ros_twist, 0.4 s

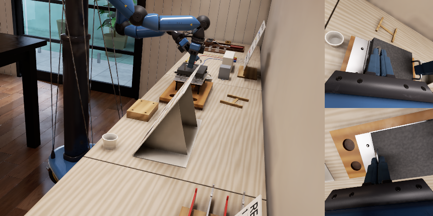R 580 56 170, -13 -2 -99, -17 98 0, 6. L 556 210 176, 79 -8 -61, 17 -92 34, 6. Base. Camera 1117 -1517 603, -36 85 -38, 90 43 10

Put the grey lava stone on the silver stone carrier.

right_twist: {linear: {x: 0.003, y: -0.002, z: -0.010}, angular: {x: 0.00, y: 0.00, z: 0.00}}
right_gripper: {position: 0.000}
left_twist: {linear: {x: 0.004, y: -0.001, z: -0.009}, angular: {x: 0.00, y: 0.00, z: 0.00}}
left_gripper: {position: 0.000}
cmd_vel: {linear: {x: 0.000, y: 0.000}, angular: {z: 0.000}}
